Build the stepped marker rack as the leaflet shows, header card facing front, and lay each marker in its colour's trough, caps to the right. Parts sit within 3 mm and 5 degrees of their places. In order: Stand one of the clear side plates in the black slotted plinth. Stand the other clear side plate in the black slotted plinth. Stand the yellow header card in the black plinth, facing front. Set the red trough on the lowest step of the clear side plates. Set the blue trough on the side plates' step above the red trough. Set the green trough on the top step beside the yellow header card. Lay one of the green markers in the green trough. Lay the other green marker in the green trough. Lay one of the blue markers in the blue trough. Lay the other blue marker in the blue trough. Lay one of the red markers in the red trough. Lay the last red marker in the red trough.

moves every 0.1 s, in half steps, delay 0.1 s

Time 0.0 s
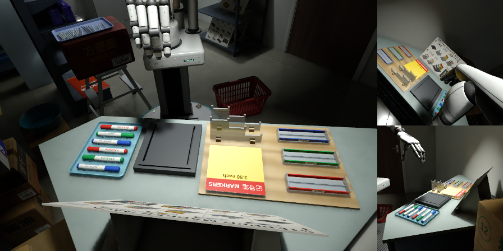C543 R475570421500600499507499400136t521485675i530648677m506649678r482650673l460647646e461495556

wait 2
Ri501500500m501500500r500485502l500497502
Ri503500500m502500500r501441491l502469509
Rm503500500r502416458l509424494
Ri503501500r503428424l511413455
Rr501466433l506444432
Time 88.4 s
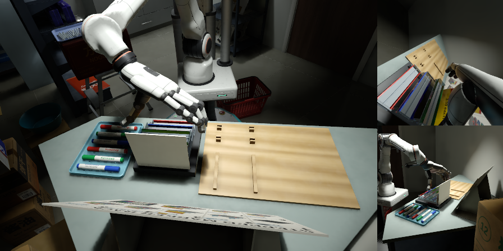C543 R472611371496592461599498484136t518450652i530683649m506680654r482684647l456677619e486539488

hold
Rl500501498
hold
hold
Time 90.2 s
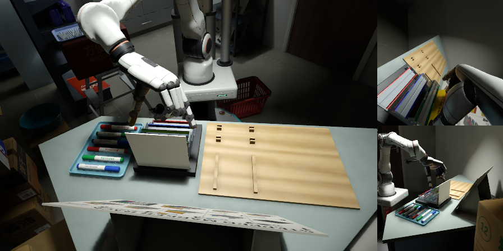C543 R472607371495592461599498483107t519480674i521652675m508566614r484561612l468560617e487538489

Rm500498496r501498491l501499487
R496498502t500504501i500497501m500499498r500500497l501501495
R470496513510512498500t500508502i500493502
R439494526520528495500t500513502i500488502l500501497
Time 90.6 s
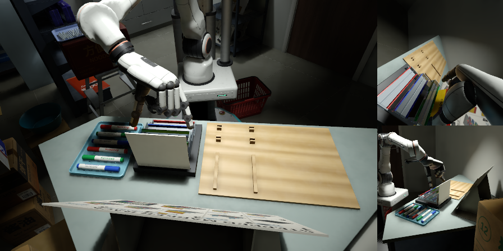C543 R471607371495592462598498482098t521486675i522648676m508562606r486557595l470555587e486538488

R423494531522536493500t500513501i500484501
R423496529522538493500i500488500
R427500521520542493500i499489500
R432504514518544493500i500488500
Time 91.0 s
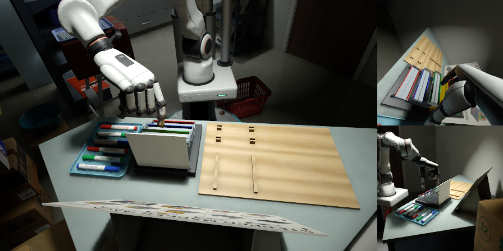C543 R453607379493598482588497452072t521502679i521628678m509562606r486557594l469556585e482540488

R440506508514544493500t500501498i500488500
R444510504510544494500t500507499i500489500
R450514500508544494500t500510500i500488500
R454516496506546496500t500511500i500488500
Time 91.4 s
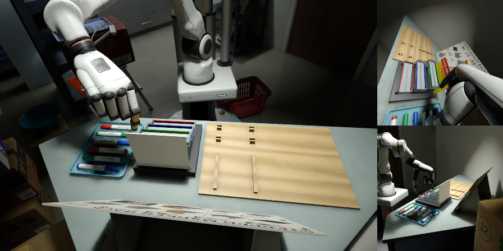C543 R441609380495600492569498428062t522505677i521615678m509562606r486557594l469556585e479540488

R456518492506546496500t500511500i500488500
R458518492504546494500t500510500i500488500
R460524489504544492500t500510500i500487500
R462526487504544490500t500511500i500487500
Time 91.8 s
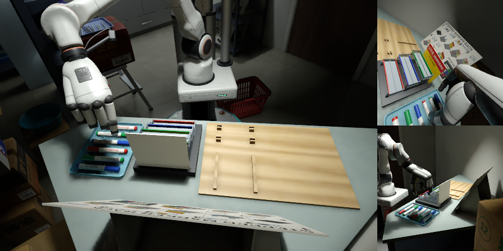C543 R432613379500600499540499408041t521518677i522600678m509561606r486557594l469556585e477541488

R463532483504544490500t500511500i501487500
R463536483504544488500t500512500i500494500
R467540481503542484500t500512500i500495500
R467542479501542482500t500512500
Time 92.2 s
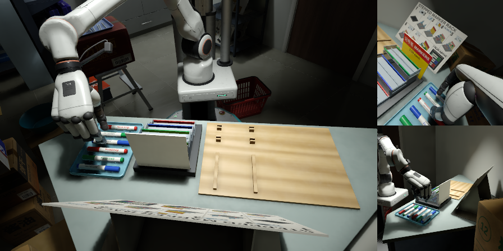C543 R424621375511599502508501400021t522532677i522587679m509562606r486557594l469556585e474543486

R471544479501538482500t500512500
R475538481501534484500t500502499i500497499
R486524489500522490500t500504498i501494498m500500498r500500498l501500498
Rt500504500i500500499m500500499r501500500l501500500
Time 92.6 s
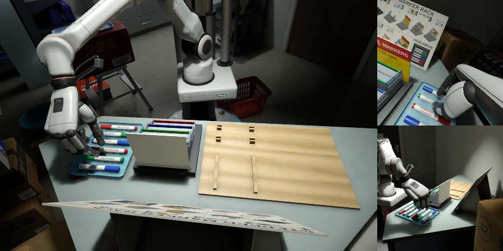C543 R418630371526597499481504402009t522542677i522584678m509562606r486557594l469556585e469547482

R502498500t500503500i500502500r500500501
R504496500500500502500t500502501m500500501r500500501
Ri500501501
R502498502t500504499i500496499m500500498r500500498l500500498
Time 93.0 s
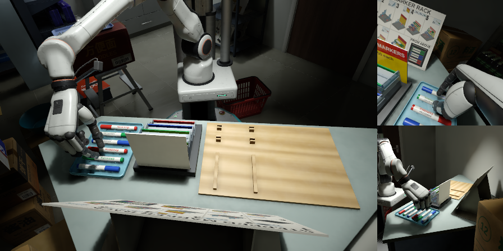C543 R418630370526596498480504402006t522546677i523584678m509562605r486557594l470556585e469547481

R500502502t500508498i501491498m500499495r500500496l501500496
R502520504498496500500t499501500i499501500m500500501r500500501l501500500
R502542506498492500500m500500502r500500502l500500502
R502548506500494500500t500497501l500500502
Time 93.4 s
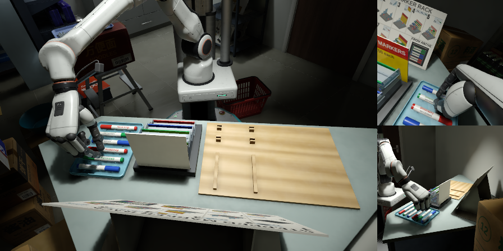C543 R418633370526597498482503402000t521550676i523580677m509561604r486557592l470556583e469547481

R502538504500496500500
R502518504
hold
hold
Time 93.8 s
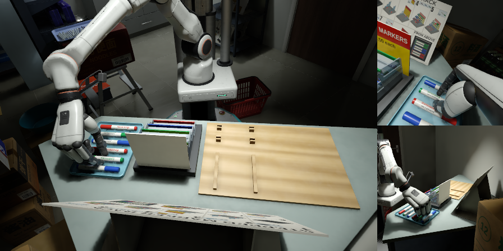C543 R418640371526597499485503401003t522549676i522584678m509562605r486557594l470556585e467549479

Ri500501501
hold
Rt500498501
R502500502t499498501i499502500
hold
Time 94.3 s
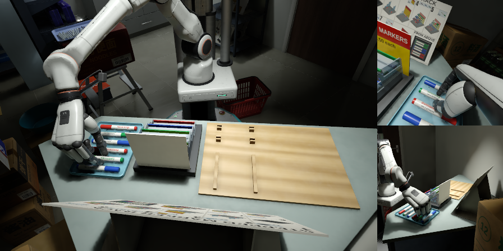C543 R418640371526597499485503401003t522549676i522584678m509562605r486557594l470556585e467549480

hold
hold
Rt499499500i500497500
Ri501496500
Ri501495500
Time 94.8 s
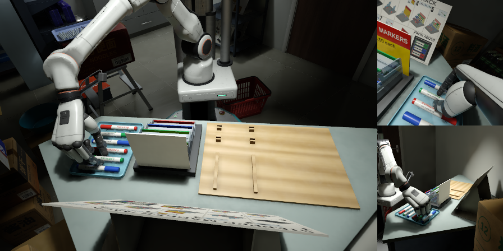C543 R418640371526597499485503401003t521549677i522584678m509562605r486557594l470556585e467549479

R500500502t500503499i500498499
Rt500508498i500495498m500500496r500501497l500500497
Rt501508498r500500496l501500496
R502488502m500500495r500500496
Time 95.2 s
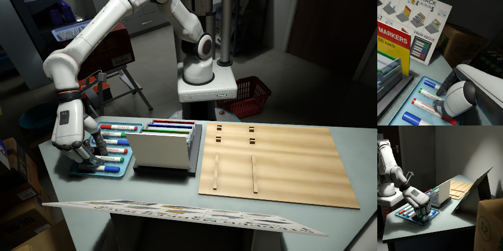C543 R418640371526597499485503401002t521549676i522582678m509562605r486557593l470556584e467549479

R506454506496500500500m500500495r500500496l501501496
R514416511490500502500r500500496
R531388525478500505500m500500496r500500496l501501497
R553386532466500505500m500500496r500501496l500501497
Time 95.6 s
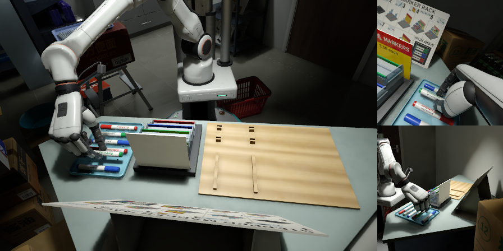C543 R419631372525597496485500401001t522550676i522582678m509562598r486557587l470556579e470546483

R579398529464500505500
R601422518468498503500m500500496r499501497l500501497
R620460502474498501500
R632490489480498501500m500501497r499502498l500501498
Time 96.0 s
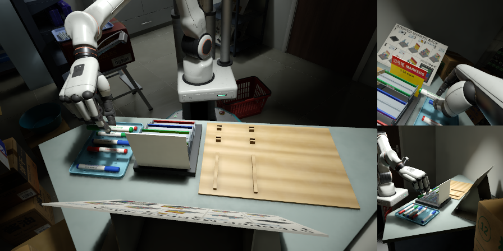C543 R435609376521594471485474405001t522550676i522582678m509563594r486558584l470558576e487535502

R630504485484498501500
R618504488486500501500
R592502491488500500500
R566502494492498500500
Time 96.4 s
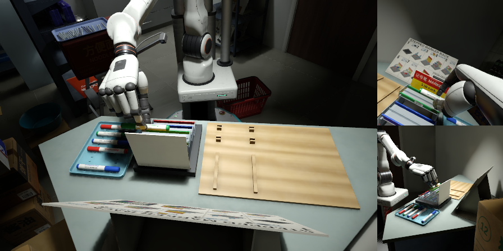C543 R462608372519589459486461409002t522550676i522582678m509564592r485560582l469559574e498532513

R534500497496498498500
R514500497
hold
hold
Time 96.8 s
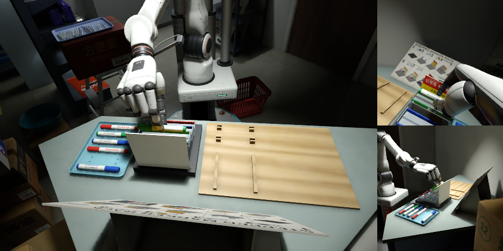C543 R471608371519588456487458410002t522550676i522582678m509564592r485560582l469559574e500532516

hold
R500506494
R502512488498500500500
R500516488
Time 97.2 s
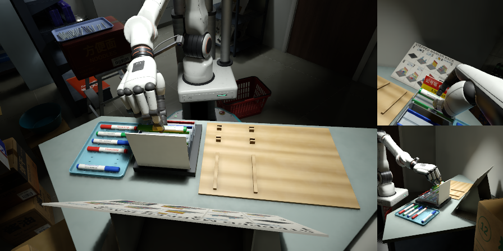C543 R471609370519588456487458410002t522550676i522582678m509564592r485560582l469559574e500532516

R500514492
R500510496
R500508498
hold
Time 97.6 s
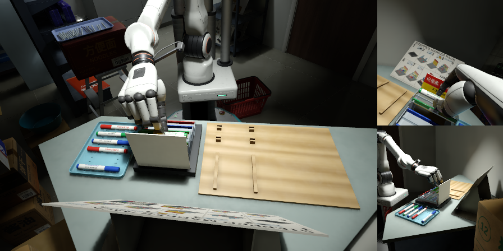C543 R472613368519587455487457411002t522550676i522582678m509564592r485560582l469559574e498532512

hold
hold
Rt500503499i500498499
R500496502t500501500i500499500
Rt500499500i500501500
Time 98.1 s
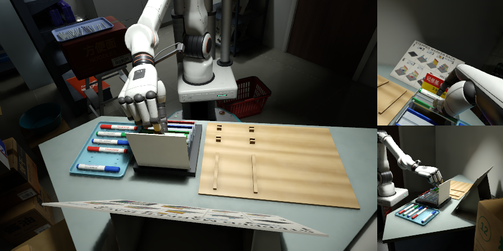C543 R471613368519587455487457411002t521550676i522583678m509564592r485560582l469559574e498532512

Rt500499500i500501500
hold
hold
Ri500502500m500500503r500498504l500500503
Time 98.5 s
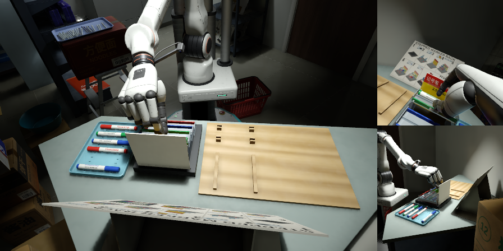C543 R472613368519587455487457411004t521548676i523583678m509564592r485560582l469559574e499532513

R496492504m500496506r501496505l500500505
R483464519502502500500m500497507r500498508l500499505
R465442531506502500500m500500504r500500506l501497507
R437452528514500501500m500500503r500501505l501497505
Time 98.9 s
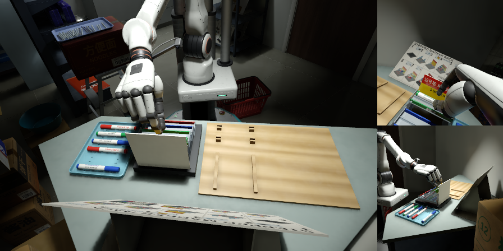C543 R469608370519588456486458410003t521549676i523585678m509560598r486557588l469558579e499532514

R411478517524500503500m500500503r500500503l501498504
R393504518530502505500m499500503r500500503l501500502
R387518526532502507500m499500503
R399540540530502509500m500500503
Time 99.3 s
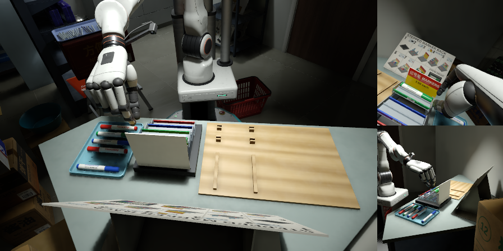C543 R449605376516594472486474405003t521549676i523585678m509561601r486557593l470555584e496532511

R414562553530502513500m500500503
R432574559527502515500m500501503
R442580560525502517500
R452574556523502515500
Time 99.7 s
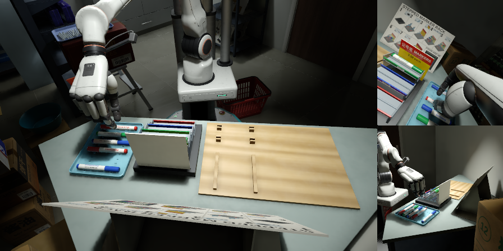C543 R431619389508599492486493401003t521549676i523585678m509561605r486557594l470556584e490534505

R460562548519502513500
R475540531512502508500
R492516512506500504500
hold
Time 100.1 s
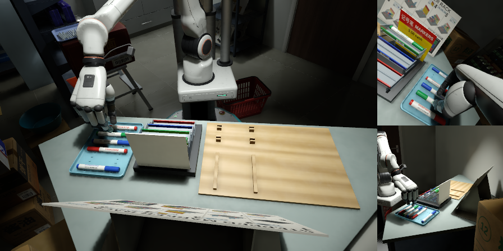C543 R423630398502600503484503401004t521549676i523585678m509562605r486557594l470556584e487534503

hold
hold
hold
hold
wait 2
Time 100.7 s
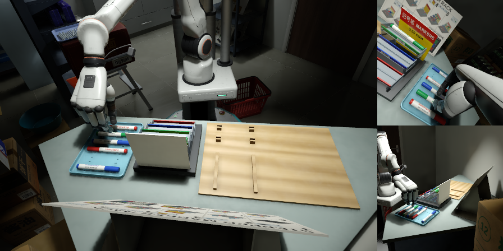C543 R423630398501600504485504401004t521549676i523585678m509562605r486557594l470556584e487534503

R502522500
R502546500498498500500
R502550502
R500538502
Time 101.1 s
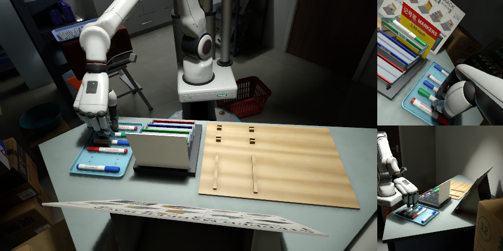C543 R423638397501600503486503401004t521549676i523585678m509562605r486557594l470556584e486535501

R502520502
Ri499500500
hold
Rt500499501
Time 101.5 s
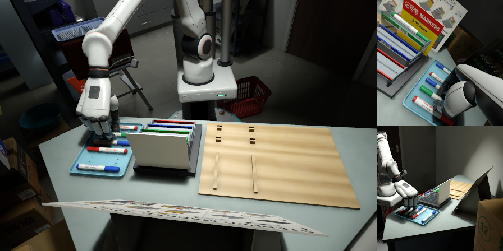C543 R423640397501600503486503401002t521549676i522584678m509562605r486557594l470556584e485535500

R500502502t500498501i499502501
hold
R500500502
hold
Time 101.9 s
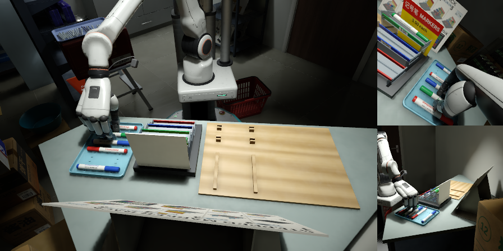C543 R423640397501600502486503401002t521549677i522584678m509562605r486557594l470556584e485535500

hold
Rt500499500i500496500
Rt501500500i501495500
Rt500501500i500499500
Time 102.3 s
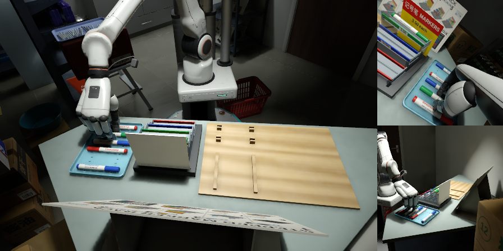C543 R423640397501600502485503401003t521549677i522583679m509562605r486557594l470556584e485535501

Rt500505499i500497499m500500499r500500499l500500499
Rt500508498i501495498m500499495r500500496l500500496
Ri501494498l501500496
R502492502502502500500t500507498i501493498m500500495r500500496l501501496
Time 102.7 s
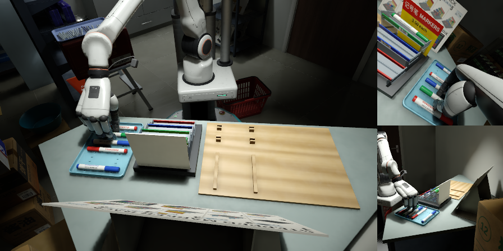C543 R423640398501600502485503401001t521550677i522582678m509561603r486557591l470556582e485535501

R502464498502508500500m500500495r500500496l501501496
R502442494500516502500r500500496
R504446492500530502500t501507498m500500496r500501496l500501497
R506464490500540502500m500500496r500501496l500501497
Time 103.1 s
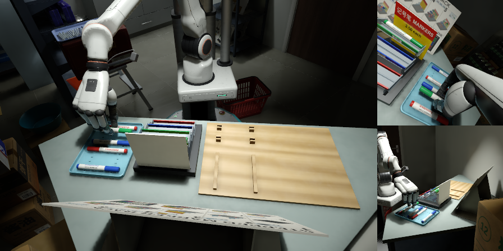C543 R423631397501600503472503404001t521550676i522582678m509562597r486557586l470557577e489534504

R505472486500544502500
R505474486500544502500m500501496r499501497l500501498
R506476488500542502500
R504476488500542502500r499502499
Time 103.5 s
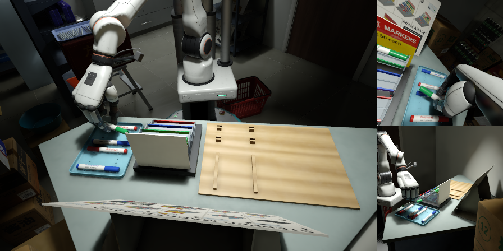C543 R424626394502600502446503416001t521550676i522582678m509562593r486558582l469558575e492533505

R505474486500546504500
R505472484502550504500
R505468482502556504500
R505462480500566504500
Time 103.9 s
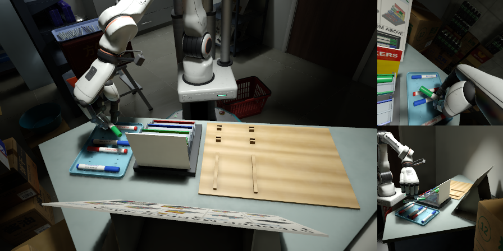C543 R425620391502600501419502441001t521550676i522582678m509563592r485560582l469559574e494533504

R507460478500574504500
R509460476502576502500
R511460476502576502500
R519466477502576500500
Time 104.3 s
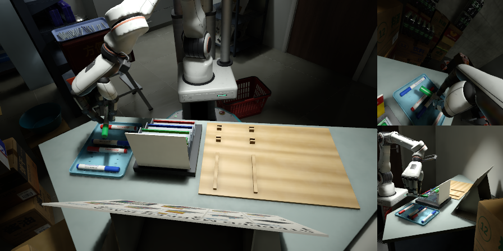C543 R427612385500600499400500493001t521550676i522582678m509563592r485560582l469559574e492536493

R533474479500576496500
R549484482496580492500
R574492485490586490500
R594502487485590487500
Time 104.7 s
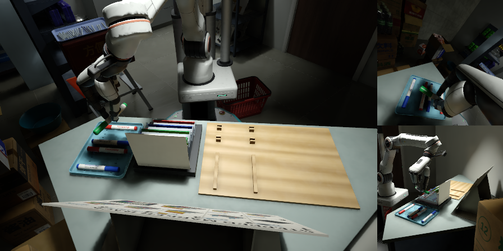C543 R437606380502600491419507558001t521550676i522582678m509563592r485560582l469559574e490546471

R606506486483592485500
R608508488483590485500
R602508488483584485500
R592508491483576485500
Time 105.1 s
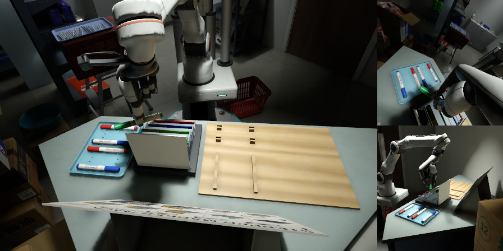C543 R460607376499597475474523594001t521550676i522582678m509563592r485560582l469559574e492553462

R578506495487564484500
R564504496489550486500
R538502499494530490500
R516500501496512494500
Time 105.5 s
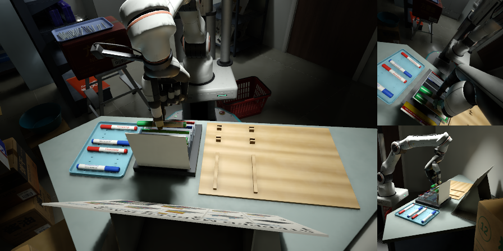C543 R473608374494595469512532594001t521550676i522582678m509563592r485560582l469559574e493552463

R504500502
hold
hold
hold
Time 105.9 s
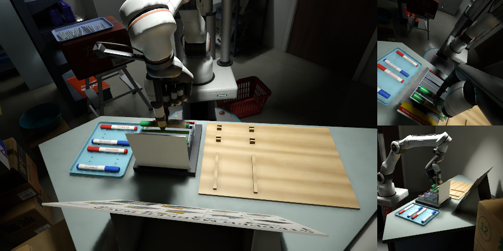C543 R473608374495595468514532594001t521550676i522582678m509563592r485560582l469559574e493552463

hold
hold
hold
R500498504
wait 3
R496508500500504500500
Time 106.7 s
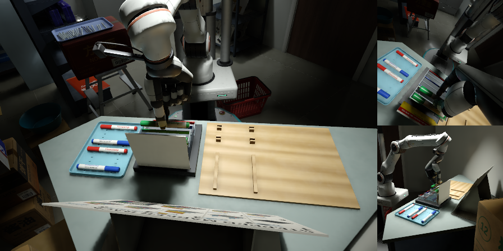C543 R473608374495595468514532594001t521550676i522582678m509563592r485560582l469559574e493551464

R492518498500506500500
R494520498
R498516498
R500510498
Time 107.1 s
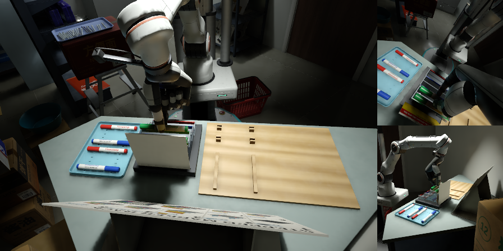C543 R472611373494595468517532593001t521550676i522582678m509563592r485560582l469559574e492552463

R500508498
hold
hold
Rt502507499r500501499
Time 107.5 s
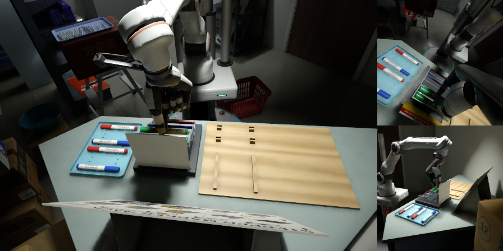C543 R472613373494595468516532593001t521550676i522582678m509563592r485560582l469559574e492552462

hold
R498500502500500502500t502505499i501496499
R498498502t500502499i500499499r500499500
Rt499500499i500501500
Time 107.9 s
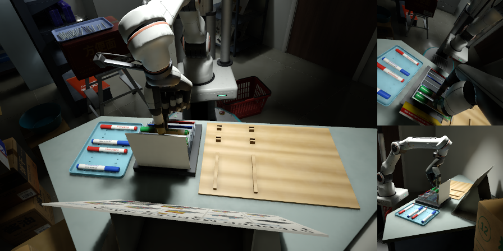C543 R472613373494595468516532593001t522550677i523582678m509563592r486560582l469559574e492552462

R500498502t499499499i499502500
Rt500498500
Rt500499500
hold
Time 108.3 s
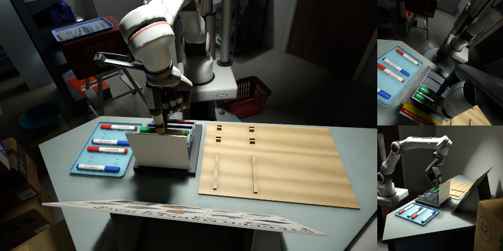C543 R472613373494595468516532593003t521548676i522583678m509563592r486559582l469559574e492552462

R500492504i500501500
R499464514502496500500
R491438524504486502500i500502500m500500503r500499503l500499502
R473448523506468504500m500497506r500499506
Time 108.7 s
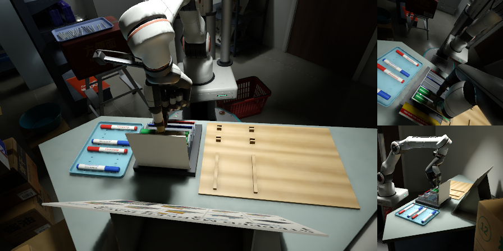C543 R472610374494595469515532594004t521548676i522583678m509563592r486559582l469559574e492552463

R457474518512450506500m500496507r500499505l501496505
R442488514516434509500m500497506l502497505
R432490514520422511500m500500503r500500503l501498505
R425490519523414513500m500500503r500500503
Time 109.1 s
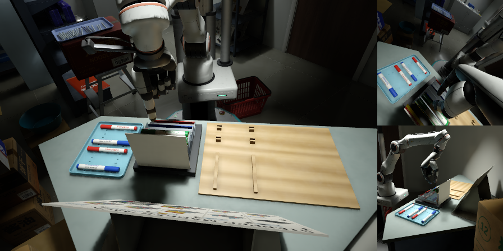C543 R464602378501597475480525595003t521548676i522586678m509559599r486558587l470555579e492551464

R423490519523410513500m500501503r500500503l500500503
R429494517519412513500r500500503
R436500514514416511500m499501502r500500503l501500502
R446510514510418510500m499501502l501501502
